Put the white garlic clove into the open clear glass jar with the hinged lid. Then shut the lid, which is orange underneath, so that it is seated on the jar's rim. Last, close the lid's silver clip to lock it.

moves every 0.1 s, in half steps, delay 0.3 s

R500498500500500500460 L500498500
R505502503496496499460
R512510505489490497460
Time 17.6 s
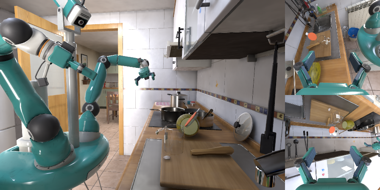C506 R462499380579551534463495593096e360477405 L504504491501554416408533520096e433471528

R525524510478478493460
R541538516466466490468
R553548521457456486500
R558554526451450486500
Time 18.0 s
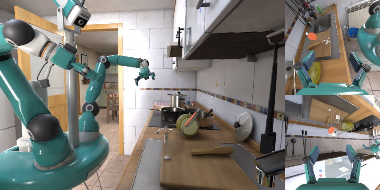C506 R465502381577552536455505589064e360477400 L504504491501554416408533520096e433471528

R561558527446448485500
R560560526446448483500
R562560525446448483500
R562558525446448483500
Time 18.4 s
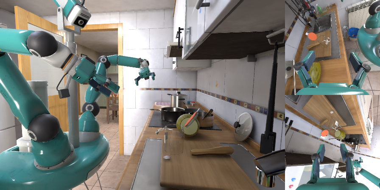C506 R478514386568559543429538560046e370473385 L505504491501554416408533520096e433471528

R562558525446446483500
R562558525446446485500
R562558523446448485500
R562558523448448483500
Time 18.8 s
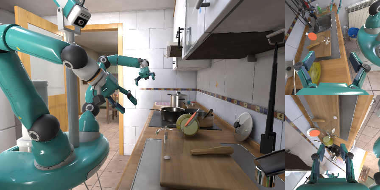C506 R490526391560568543421560514046e383471376 L505504491501554416408533520096e433471528

R562558523448448483500
R562558523446448483500
R559558522446448483500
R555558519446448483500
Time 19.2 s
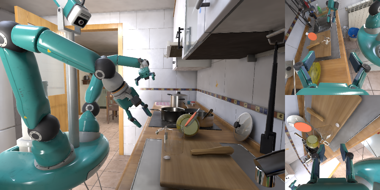C506 R503540397552578536434563458046e403470372 L505504491501554416408533520096e433471528

R547556515446446483500
R538556511446446483500
R531554506450450484500
R524550506455456485500
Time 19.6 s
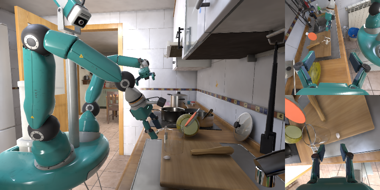C506 R516553401549584523467542415046e423471373 L505504491501554416408533520096e433471528

R519538503463466487500
R513524503475476492500
R506510500486488495500
R502502499495496497500
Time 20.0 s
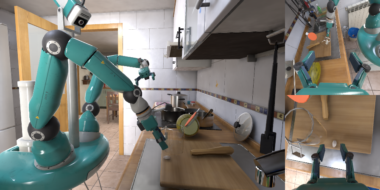C506 R523565403552585511505509401046e436474377 L505504491501554416408533520096e433471528

hold
hold
hold
hold
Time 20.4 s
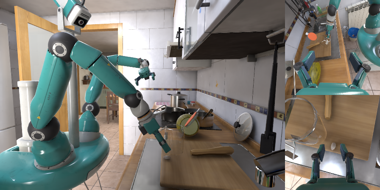C506 R524568403554584508514500401046e439475378 L505504491501554416408533520096e433471528

R498494499
hold
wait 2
R502506499
R504516501
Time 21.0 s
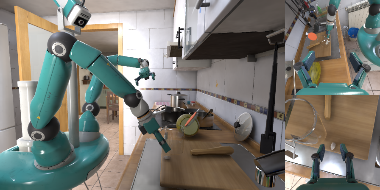C506 R524568403554584508514500401046e439475378 L505504491501554416408533520096e433471528

R508528500
R510536499498500501500
R510534499
R506526500500500500460
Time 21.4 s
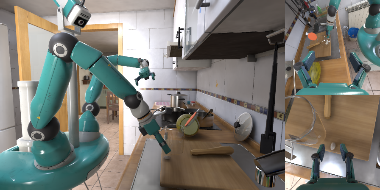C506 R525570403554584508514500401046e442477378 L505504491501554416408533520096e433471528

R502516499500500500460
R500508500500500500460
R500502500500500500460
hold
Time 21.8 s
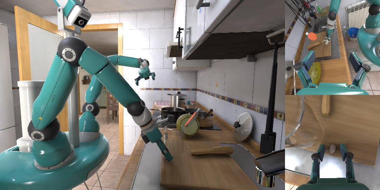C506 R527577403554584507514500401046e446479378 L505504491501554416408533520096e433471528

hold
hold
hold
hold
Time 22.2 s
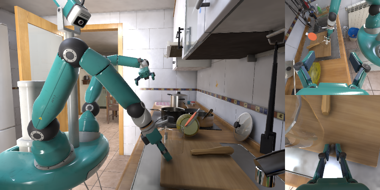C506 R527578403554584507514500401018e447480378 L504504491501554416408533520096e433471528

R501492498501504502500
R499478498502508506500
R495454503503510510500
R483436506504514514500
R472424511505518517500
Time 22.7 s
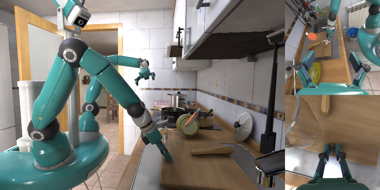C506 R527577403553585506511500401017e446479379 L505504491501554416408533520096e433472528

R467418515505520519500
R476416512505522519500
R494416508505522519500
R518422506505520519500
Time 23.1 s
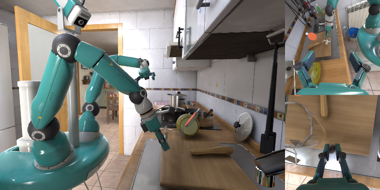C506 R524565404546589504501503400017e440475380 L505504491501554416408533520096e433471528

R536434511505520519500
R544458528505522519500
R545480546505522519500
R541496555505520517500
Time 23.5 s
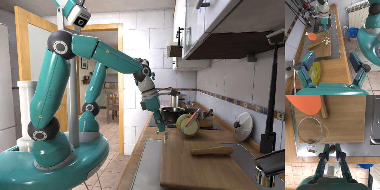C506 R522548407533594501485507401017e437473383 L504504491501554416408533520096e433471528

R535506555504518514500
R525508541503514510500
R515504525502508506500
R507500513502504501500
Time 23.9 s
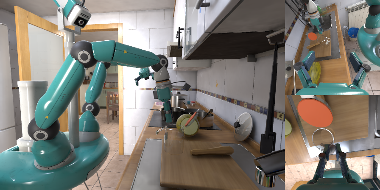C506 R531542415518598501469507405017e452480392 L505504491501554416408533520096e433471528

hold
hold
hold
R500506500499500502500
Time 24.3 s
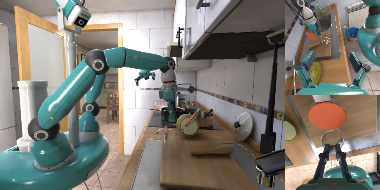C506 R536543422513599502462507408017e459485397 L505504491501554416408533520096e433471528

R502518499499500504500
R504536499499500504500
R506550500500500506500
R506558500498500509500
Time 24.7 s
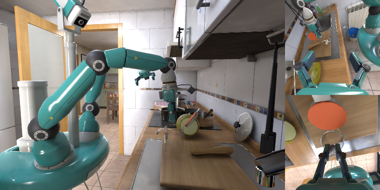C506 R536546422512599502461506408017e461486398 L505504491501554416408533520096e433471528

R506558500498500509500
R502556499500500506500
R498552501499500504500
R498546501
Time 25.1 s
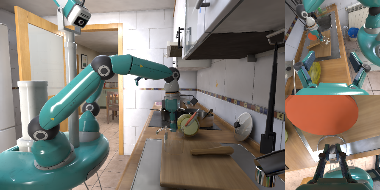C506 R537558422506600501461503408017e466492399 L505504491501554416408533520096e433471528

R498542501501500502510
R498528501500500500507
R498516501500500500500
R498506501
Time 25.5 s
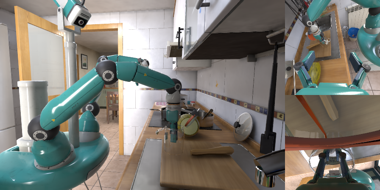C506 R537568422503600500461502408017e468494399 L505504491501554416408533520096e433471528

hold
hold
hold
hold
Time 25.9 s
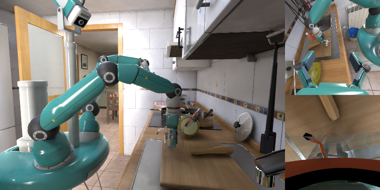C506 R537572422503600501461502408024e469496399 L505504491501554416408533520096e433471528

hold
R500486500499500498489
R501474502
R501454502501500496500
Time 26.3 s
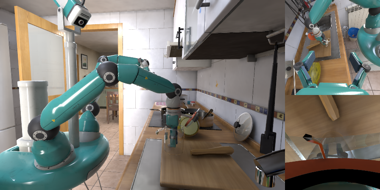C506 R537572422503600501461502408024e469496399 L505504491501554416408533520096e433471528

R498434501500500494500
R496416499497498488500
R495406497494498483533
R507402494490498478500
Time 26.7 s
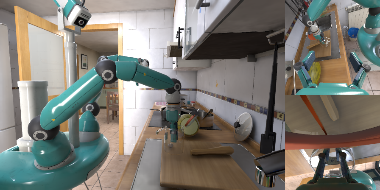C506 R538565422506600501461503408014e468494399 L505504491501554416408533520096e433471528

R522406488487498472500
R543416484486498469500
R563424479485498467500
R571434477484498469500
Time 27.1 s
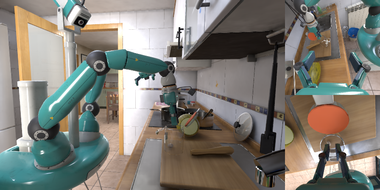C506 R538545421520598495463503407023e460486398 L505504491501554416408533520096e433471528

R567442478487498472500
R550458485491498480500
R530472490493500487500
R514486496496500493500
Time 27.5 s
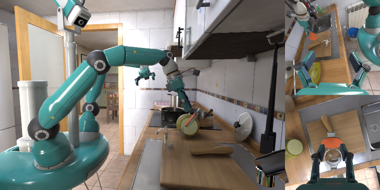C506 R554528416544588484465501406046e461486402 L505504491501554416408533520096e433471528

hold
hold
hold
hold
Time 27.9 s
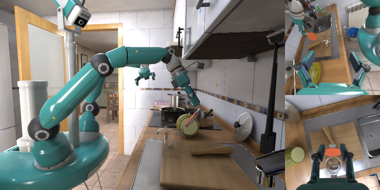C506 R558524415549585482466500406046e462488403 L505504491501554416408533520096e433471528

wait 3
R502504499
R508512498
R513520495
R515522494502500499476
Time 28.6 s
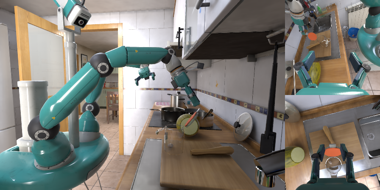C506 R558524415550585482466500406046e462487403 L505504491501554416408533520096e433471528

R511516495
R505508497
hold
hold
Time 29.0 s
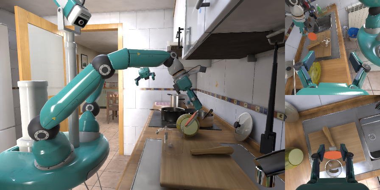C506 R561529414550585482466500406046e464489402 L505504491501554416408533520096e433471528

hold
hold
hold
hold
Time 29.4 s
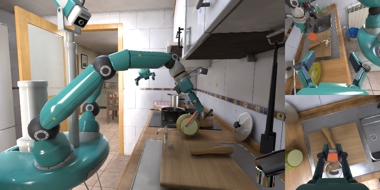C506 R561530413550585482466501406024e464490402 L505504491501554416408533520096e433471528

R491492504497500497500
R479486508497500495500
R462478514498500492500
R451476517497500490500
R441482520495500489500
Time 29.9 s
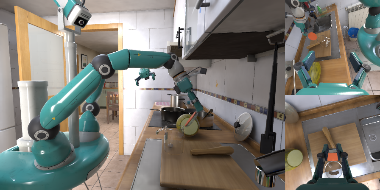C506 R560529414551584481466500406024e463489402 L505504491501554416408533520096e433471528

R436488523495500487500
R432500524496500486500
R434510524497500488500
R438522523495500489500
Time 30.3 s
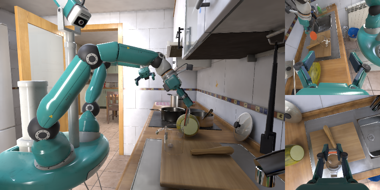C506 R549526418558579479466500406024e452480399 L505504491501554416408533520096e433471528

R443530521495500487500
R449540518495500487500
R455546516495500489500
R464550513497500490500
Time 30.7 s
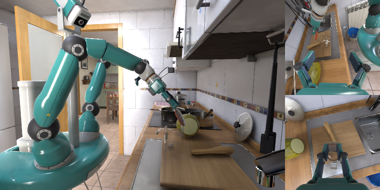C506 R535529423566571476466500406024e440473397 L505504491501554416408533520096e433471528

R473550509497500490500
R483542506498500492500
R491534504498500492540
R494524502498500494540
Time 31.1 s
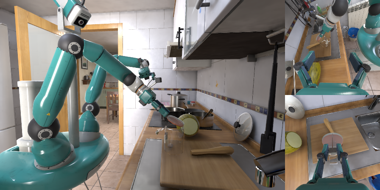C506 R527540426573564474466500406024e436471397 L505504491501554416408533520096e433471528

R496514501499500496540
R498506501499502498540
R498500501500500500538
hold
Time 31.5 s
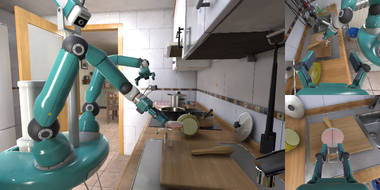C506 R525547427576559473466501406037e439472400 L505504491501554416408533520096e433471528

hold
hold
hold
hold
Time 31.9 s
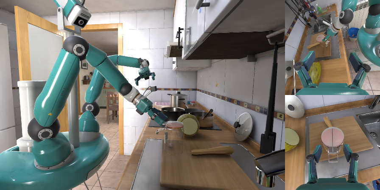C506 R525548427576559473466501406065e439472400 L505504491501554416408533520096e433471528

hold
R498500499492496502500
R494502500484492502500
R488504501475484500500
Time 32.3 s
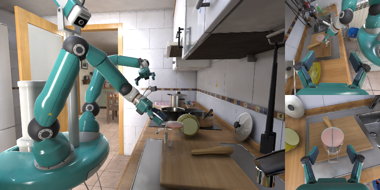C506 R525548427576559473466501406081e439472400 L505504491501554416408533520096e433471528

R484506502465478501500
R482508503457472503500
R480510503452468504500
R480510503449468503500
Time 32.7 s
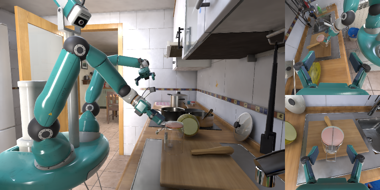C506 R523549427578556471475486404081e439472401 L505504491501554416408533520096e433471528

R480510501451470502500
R484510500451468502500
R488508501451468502500
R494506500451470502500
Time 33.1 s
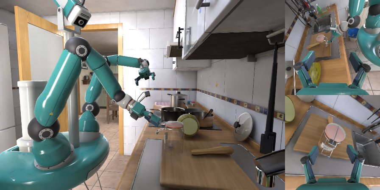C506 R519551428583547472498451413081e440472403 L505504491501554416408533520096e433471528

R498506499452470504500
R501506498452468504500
R503504495451468502500
R503504495455470501500
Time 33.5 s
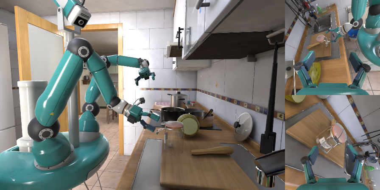C506 R517553428589539476518423439081e441473405 L505504491501554416408533520096e433471528

R503502497461474502500
R502500499471482501500
R500500500484490500500
R498500501492494502500
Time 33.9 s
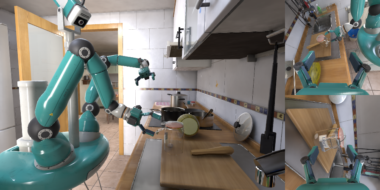C506 R517555427592535484530408475081e443474403 L505504491501554416408533520096e433471528

hold
hold
hold
R510500497
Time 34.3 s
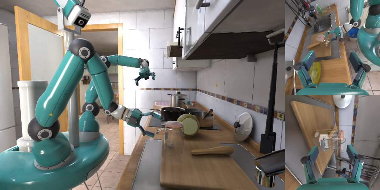C506 R518555427593534488533406489081e444474401 L505504491501554416408533520096e433471528

R522504496
R532508496501500498500
R536510497
R528508497
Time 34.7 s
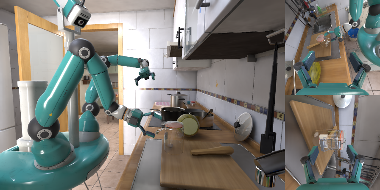C506 R520556426593534487533406488081e445475401 L505504491501554416408533520096e433471528

R516504498501500502495
R504502499502500506500
R496502501505500511491
R492498502507500519500
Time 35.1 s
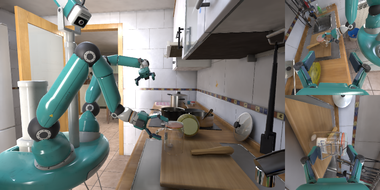C506 R526558426593534488532406488081e449478401 L505504491501554416408533520096e433471528

R490496503510500529491
R488494503511500534500
R490492501513500536490
R492492500513500536490
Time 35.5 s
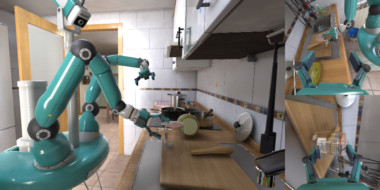C506 R525557426590543489541410485077e446476399 L504504491501554416408533520096e433471528

R494492502513500536490
R496490501515500533490
R498490499514500531490
R499492498512500530490
